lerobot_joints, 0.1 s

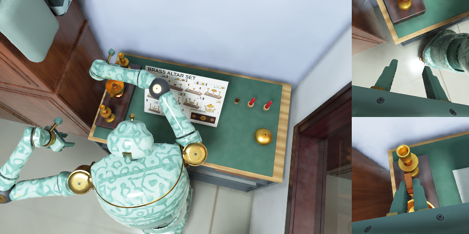R joints 129 -10 -106 56 -131 104 58, 685 29 228, 52 -26 -81, -44 -90 0, 11. L joints 135 90 -73 140 -96 123 -45, 331 299 268, 14 -26 -95, -88 -48 0, 47. Torso joints 157. Base. Camera -107 -131 1444, 34 -6 -94, -23 -97 -2
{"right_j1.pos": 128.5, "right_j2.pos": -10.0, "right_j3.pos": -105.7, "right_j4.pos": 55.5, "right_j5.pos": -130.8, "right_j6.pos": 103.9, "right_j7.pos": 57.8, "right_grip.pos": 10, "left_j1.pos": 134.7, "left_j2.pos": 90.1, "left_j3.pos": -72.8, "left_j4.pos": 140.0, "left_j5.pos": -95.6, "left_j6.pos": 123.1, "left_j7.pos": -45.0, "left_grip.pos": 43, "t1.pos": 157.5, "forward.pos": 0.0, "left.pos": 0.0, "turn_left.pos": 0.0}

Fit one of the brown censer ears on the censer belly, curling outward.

{"right_j1.pos": 127.7, "right_j2.pos": -11.7, "right_j3.pos": -106.1, "right_j4.pos": 54.0, "right_j5.pos": -131.3, "right_j6.pos": 104.0, "right_j7.pos": 59.0, "right_grip.pos": 0, "left_j1.pos": 134.7, "left_j2.pos": 90.2, "left_j3.pos": -72.8, "left_j4.pos": 140.0, "left_j5.pos": -95.5, "left_j6.pos": 123.0, "left_j7.pos": -44.9, "left_grip.pos": 43, "t1.pos": 157.6, "forward.pos": -0.1, "left.pos": 0.0, "turn_left.pos": 0.0}
